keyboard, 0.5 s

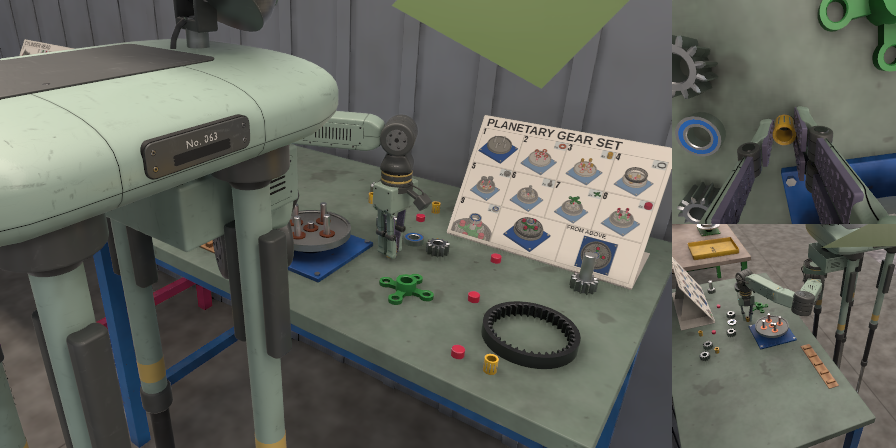R 126 574 1075, 0 100 0, -73 0 -69, 20. Base. Camera 600, 0 44 90, 100 -1 0

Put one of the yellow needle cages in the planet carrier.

> a44 r67 w18 x8
